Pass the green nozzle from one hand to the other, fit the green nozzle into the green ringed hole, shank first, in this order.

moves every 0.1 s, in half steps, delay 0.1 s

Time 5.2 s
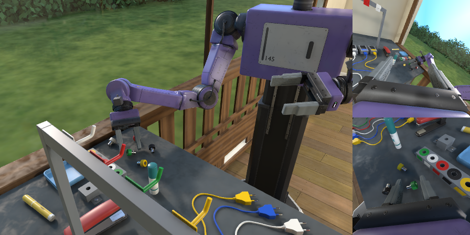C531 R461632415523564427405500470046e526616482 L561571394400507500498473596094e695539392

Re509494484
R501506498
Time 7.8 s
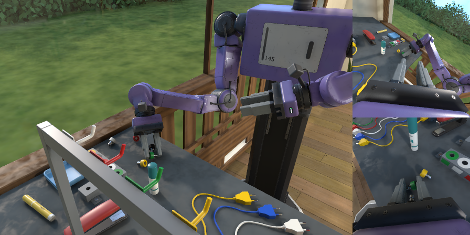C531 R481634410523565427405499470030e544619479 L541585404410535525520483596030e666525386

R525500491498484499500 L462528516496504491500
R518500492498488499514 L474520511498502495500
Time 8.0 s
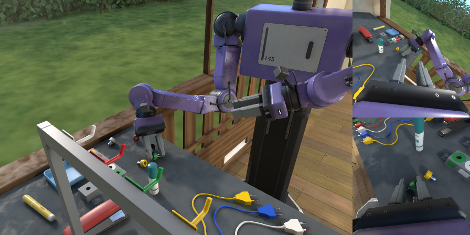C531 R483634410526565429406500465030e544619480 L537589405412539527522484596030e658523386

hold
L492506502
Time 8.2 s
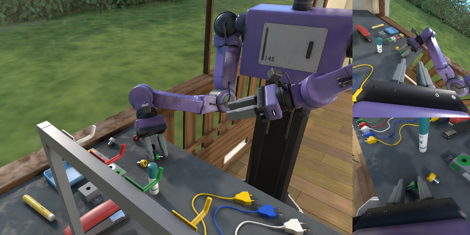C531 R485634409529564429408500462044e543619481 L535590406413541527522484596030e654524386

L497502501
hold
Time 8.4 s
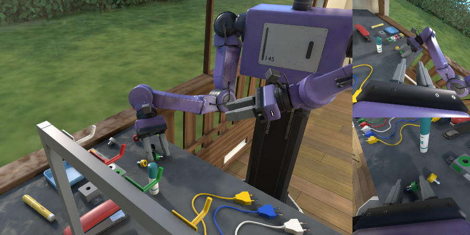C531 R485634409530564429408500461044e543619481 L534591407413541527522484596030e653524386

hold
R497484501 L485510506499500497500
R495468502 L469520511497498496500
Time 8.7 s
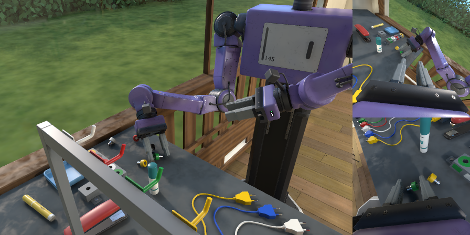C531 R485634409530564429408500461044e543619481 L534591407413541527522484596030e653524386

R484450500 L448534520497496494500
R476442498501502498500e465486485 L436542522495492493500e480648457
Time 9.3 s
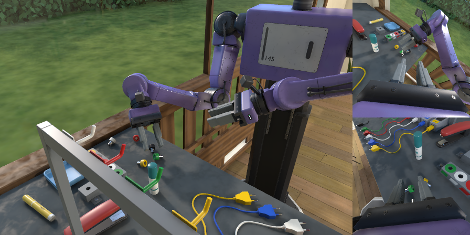C531 R480622408529565429407503464037e536617478 L521600412414547521516486598030e646549380

R448440490518532471500 L412556511489452499500
R445442488518532471500 L422552510488450501500
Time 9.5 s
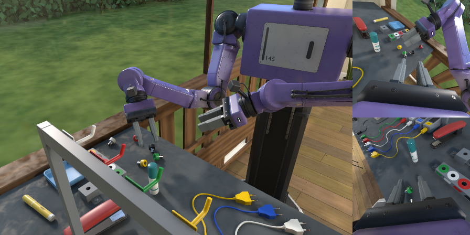C531 R477617408528566430405511471037e532614476 L514605413413549511506489599030e639561381

R444442486518532471500 L432546508490450501500
R444444486518532471500 L442544507489452503500
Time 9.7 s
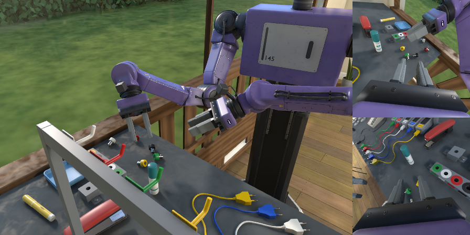C531 R472613407528567431404520481037e527611474 L507610414413550498493492599030e632570385

R443446487518532471500 L447540505489452503500
R441448486518534471500 L454538505489454503500
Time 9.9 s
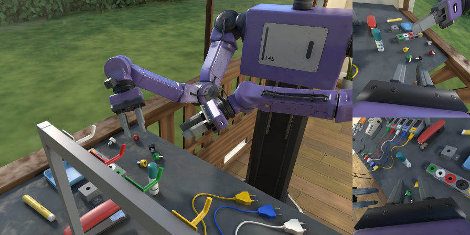C531 R468608406527568432405529490037e522607472 L502614414414549485480495598030e625575389

R441448486520532472500 L460536503489458503500
R441450486519532474500 L461538504492466502500
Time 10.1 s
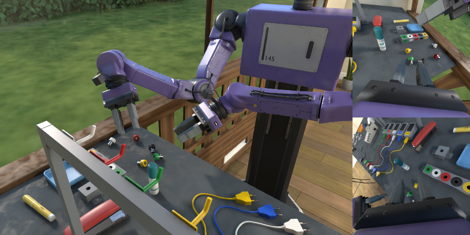C531 R463604405527569433407537501037e518603470 L498617415417548473468497595030e619578394

R446452487518530476500 L464538503495476502500
R452460488514526478500e468434471 L470538502
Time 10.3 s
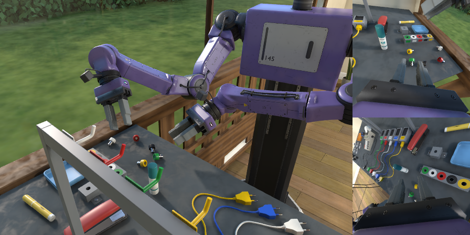C531 R458600404527571435411544511037e513597468 L495620415420547463458499591030e613580399

R458466489512522482500e479436471 L478532502
R469474490508516486500e487446473 L488522501
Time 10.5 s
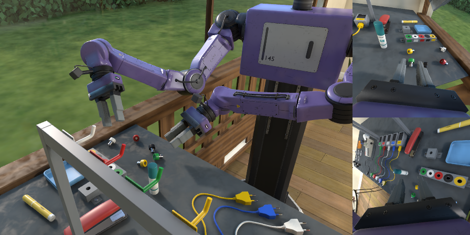C531 R453596403527572436415549520037e510592466 L492623415422546459453500588030e609581403

R480482491507512490500e493460483
Re499478490
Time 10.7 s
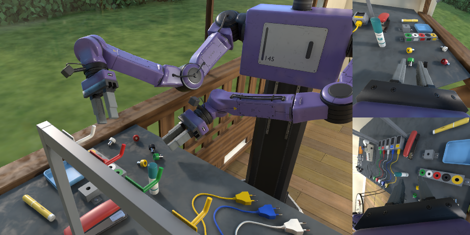C531 R450594402527572436419553526037e508587464 L490626416422546458453500588030e608583405

R496494498
R500498500500502500500
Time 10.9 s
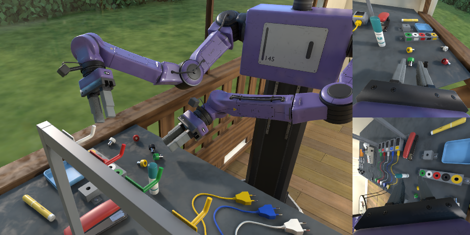C531 R449593401527573437421554529037e507584463 L490626415422546458453500588030e608583405

hold
hold
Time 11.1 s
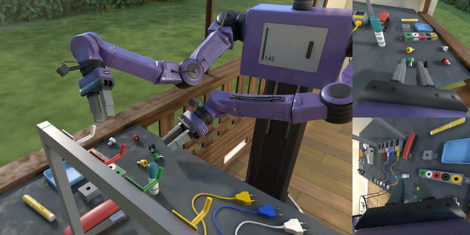C531 R449593401527573437421554529037e508584462 L490626415422546458453500588030e608583405

R500500500 L493508496
L484518491
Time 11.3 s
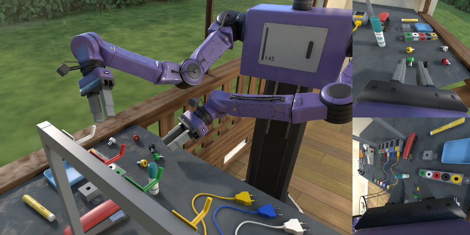C531 R449593401527573437421554530037e508584462 L490626415422546458453500588030e608583405

L477528488499502502500
L475532487
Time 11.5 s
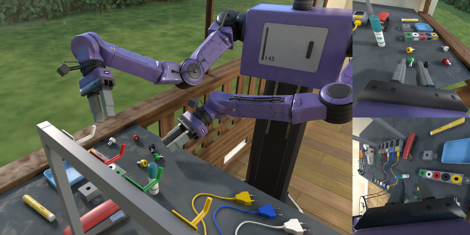C531 R449593401526573437421554530037e508584462 L489627415422546458453500588030e608583406

L479528489
L484522491
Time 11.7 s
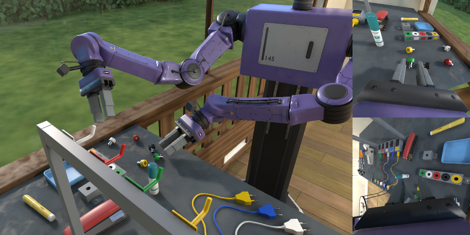C531 R449593401526573437421554530037e508584462 L487630414421545458453500588030e607585408

L489516494
L493512496
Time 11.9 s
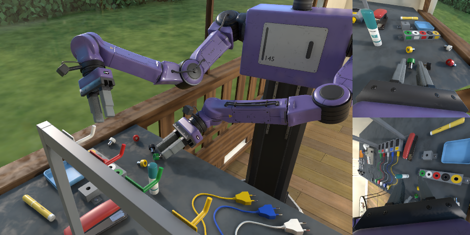C531 R449593401526573437421554530037e508584462 L485632413421545458454500589030e606586409

L495506497
hold
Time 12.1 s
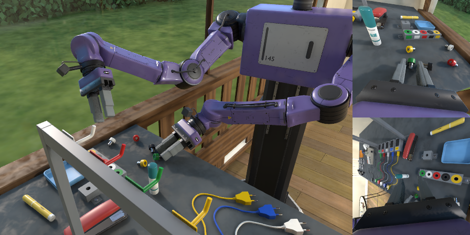C531 R449593401526573437421554530037e508584462 L485633413421545458454500589030e605586410

hold
hold
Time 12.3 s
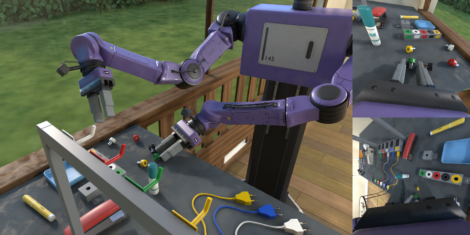C531 R449593401526573437421554530037e508584462 L484633412421545458454500589030e605586411

L500500500500500500478
hold
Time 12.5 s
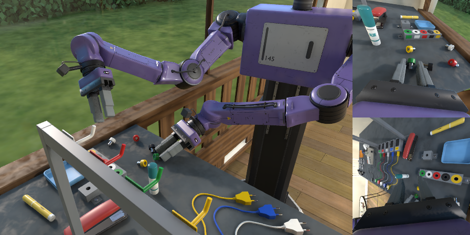C531 R449593401527573437421554530037e508584462 L484633412421545459454500589030e605586411

hold
hold
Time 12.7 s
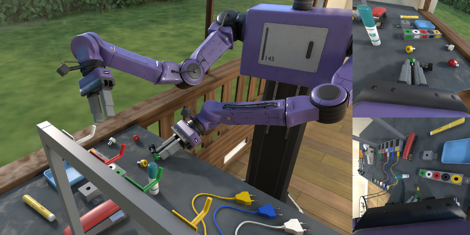C531 R449593401526573437421554530037e508584462 L484633412421545458454500589011e605586411

hold
L500500500500500500497
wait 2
R505498496502504496500 L500484496
R511496492505510491500e512494486 L499464490498500499500
R522494485510516485500e522486476 L495438475490504497500
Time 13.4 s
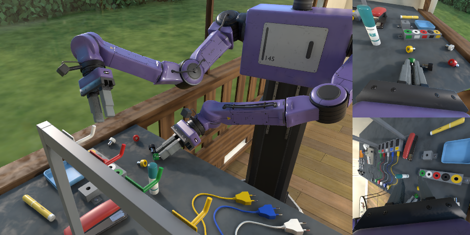C531 R449593401527573437422554530037e508584462 L484633412421545458454500589011e605586411

R530492478513522480500e532480467 L491422461481510494500
R538492473515526476500e538478464 L487414445471516491500
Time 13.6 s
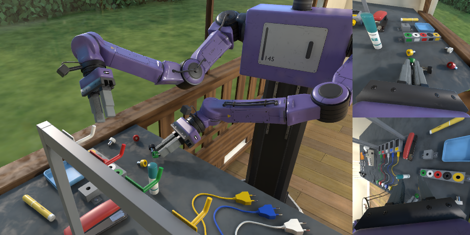C531 R450592400527573437425557534037e509583461 L484629411421545458454502589011e605584409

R540494472517530473500e541476463 L483414434465520488500
R541494470519532474500e543472462 L481416426463522489500
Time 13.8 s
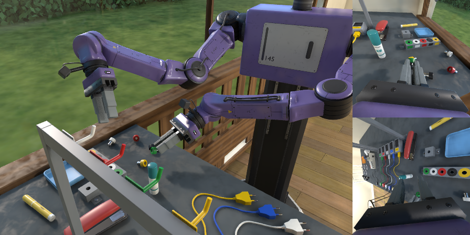C531 R453592398527574438431560541037e512582458 L483622407420544458457509590011e605580406

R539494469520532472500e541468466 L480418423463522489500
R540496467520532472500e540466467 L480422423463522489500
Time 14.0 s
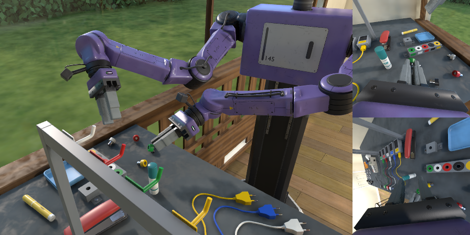C531 R456591396527575439440563550037e515580455 L481615401419542458463520591011e605575404

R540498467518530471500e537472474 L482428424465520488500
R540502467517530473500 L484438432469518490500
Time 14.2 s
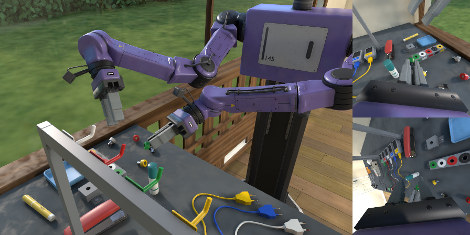C531 R459591393528576441450564558037e519577452 L480609395418540459470530590011e605570402

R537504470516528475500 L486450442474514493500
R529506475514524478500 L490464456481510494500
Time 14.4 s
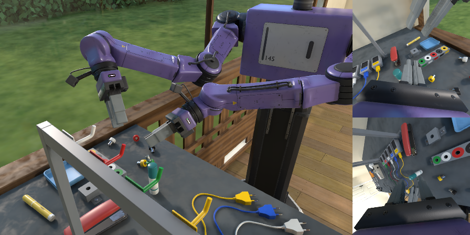C531 R463591391529576442461565565037e522575450 L478604389417539460476540589005e605566401

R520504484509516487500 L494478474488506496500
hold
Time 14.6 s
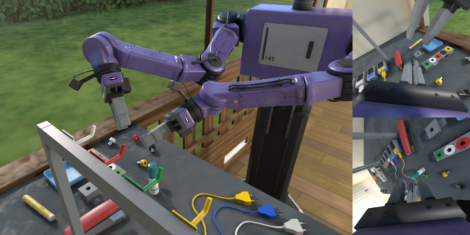C531 R465591388530576443470564571037e523574449 L477600385417538460479546587005e605564401

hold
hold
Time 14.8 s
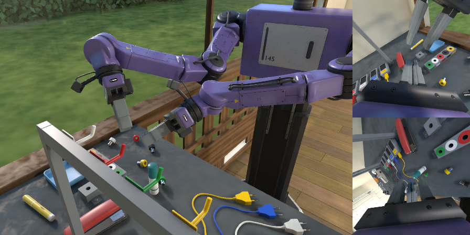C531 R466592387530577443474564573037e524574449 L477599384416538460481548586005e605563401

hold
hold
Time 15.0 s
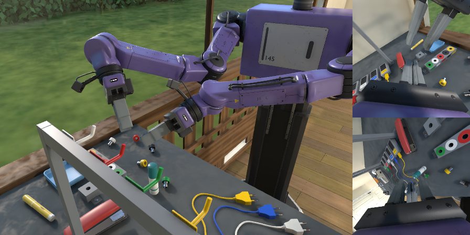C531 R467592387530577443475564573037e525574448 L477599384416538460481548586005e605563401

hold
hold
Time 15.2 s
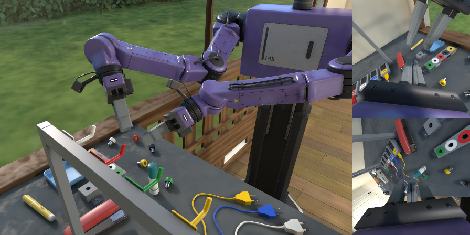C531 R467592387530577444474564573037e525574448 L477599384416538460481548586005e605563401

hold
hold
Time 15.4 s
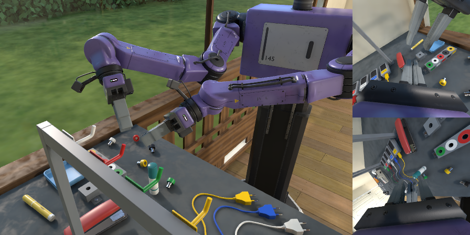C531 R467592387530577444474564573037e525574448 L477599384416538460481548586005e605563401

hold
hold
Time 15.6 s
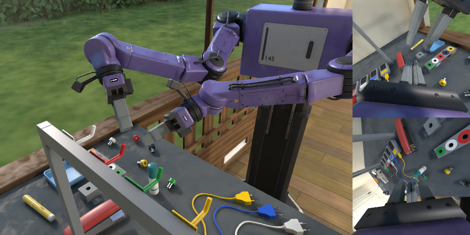C531 R467592387530577443474564573037e524574449 L477599384416538460481548586005e605563401

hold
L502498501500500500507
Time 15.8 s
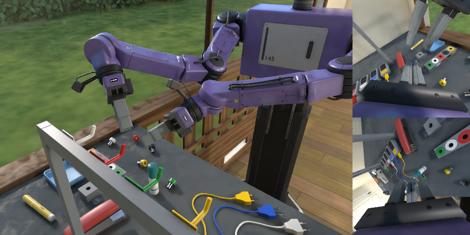C531 R466592387530577443474564573037e524574449 L477599384416538460481548586005e605563401

R495500504497496505500 L508496502504496502500
R492500511493494510500 L516492504508490502514
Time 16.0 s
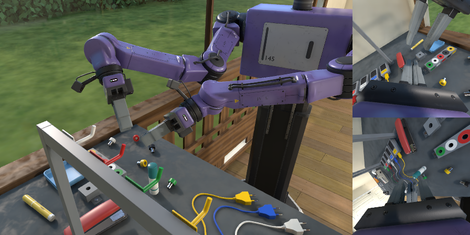C531 R466592387530577443474564573037e524574449 L477599384416538460481548586005e605563401

R486502522486488517500 L531494510514480503500
R483504532480482524500 L542498514520474504507
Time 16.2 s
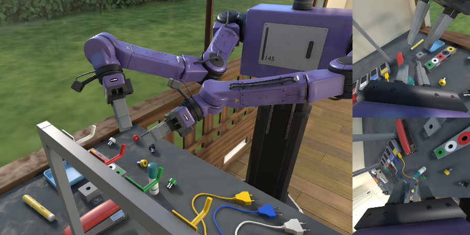C531 R466592388529577443472564572037e525574449 L478599384417538459479546586019e606562400

R484506539478478529500 L550508516524468506500
R484506542477476531500 L553520515526466507507
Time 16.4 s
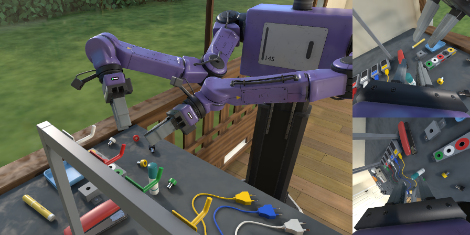C531 R465592390527576440465565567037e525576449 L481598385419539456473542587026e607562399

R488510543476476532500 L551532512526464507500
R491510543476476532500 L548542508527464505506
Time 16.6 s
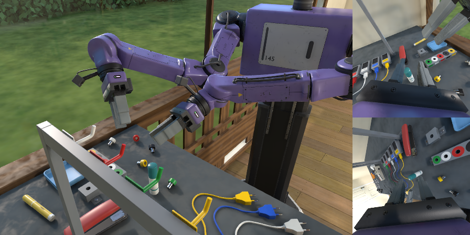C531 R463592393525574437455566560037e526579450 L485599386423541452464535587033e609562397

R494512545476476532500 L545550506528462506500
R496512546476476532500 L541554504528462506500
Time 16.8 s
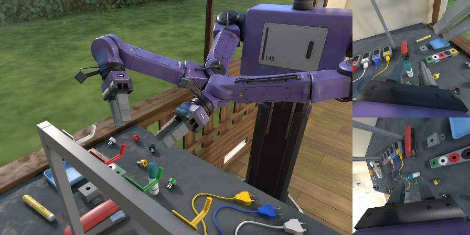C531 R462593397522571434446566552037e527582450 L489602387427543447455528585039e609563397

R498512546474476531500 L535556503528462506500
R499512545474476531500 L530558503527464505500
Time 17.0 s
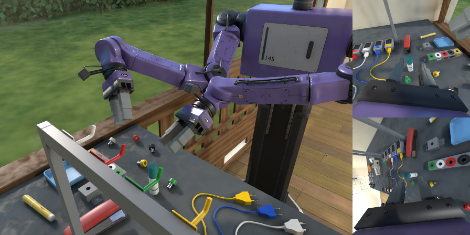C531 R462594400520569430436563544037e529585452 L492607387432547444446520582039e609565397

R499512543475476530500 L523558499526466507500
R500512541477478531500 L519558499524468506500
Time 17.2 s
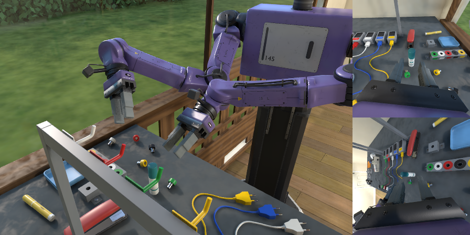C531 R462595404519565427428560535037e530589453 L495611387437550441438513577039e609567398

R502510538479480527500 L514552496520472504500
R503508531483484523500 L510548494517478502500
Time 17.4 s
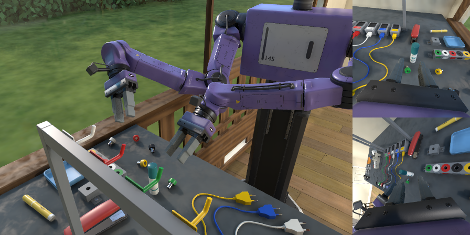C531 R462596408518562424421555526037e530593455 L496616387442553439431507572039e608569399

R503506524486486517500 L504540493511486501500
R502506517491490513500 L501536494506492501500
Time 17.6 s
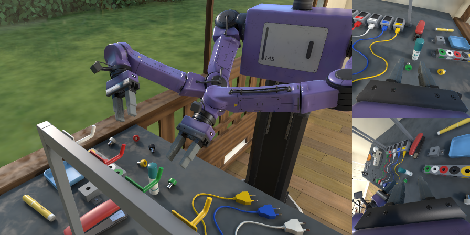C531 R462597410517559421416551519037e530595457 L497620387445556438426502567039e607571401

R501502510 L500524496
R502502505
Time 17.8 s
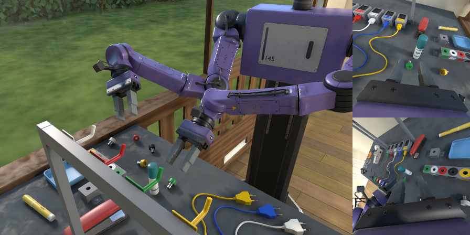C531 R462597412518557420413547515037e530597458 L497623386447557437424500565039e606573402

L500504500
hold
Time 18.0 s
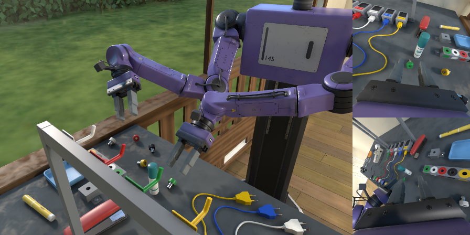C531 R462598413518557420412546514037e531598459 L497625386448557437423500564039e606574402

hold
L494510494
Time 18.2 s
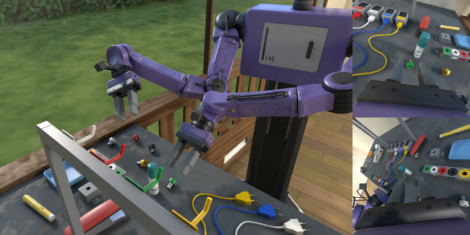C531 R462598413518557420412546513037e531598459 L497625386447557437423500564039e606574403

L489520487
L485532481500498500500
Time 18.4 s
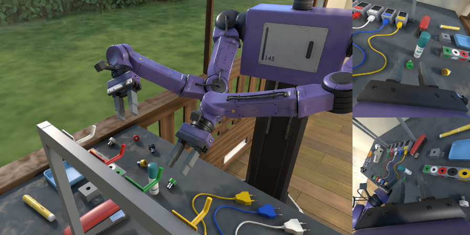C531 R462598413518557420412546514037e530598459 L497626385447557437423500564039e606574403

L485536478
L486532483
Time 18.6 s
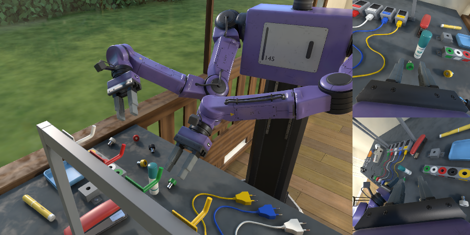C531 R462598413518557420412546514037e530598459 L496628384448557437423500564039e605575404

L491524488
L495516493
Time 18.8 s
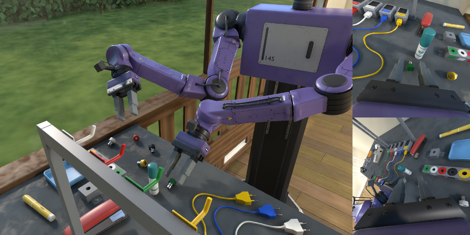C531 R462598413518557420412546514037e530598459 L494631382448557437423500563039e604577407

L497512494
hold
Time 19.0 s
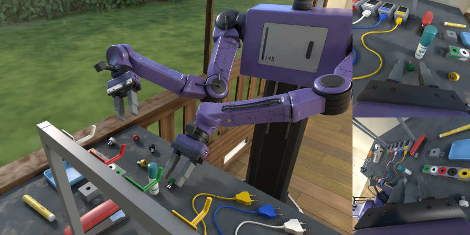C531 R462598413518557420412546514037e530598459 L494632382448557437423500563039e603578408

L498504499
L500502500
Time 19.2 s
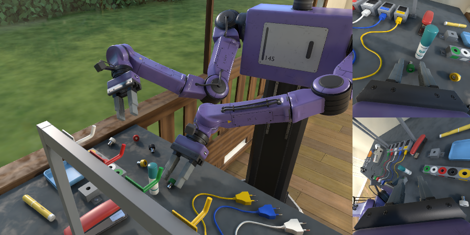C531 R462598413518557420412546514037e530598459 L494633381448557437423500564039e603578408

hold
L500500500500500500476
hold
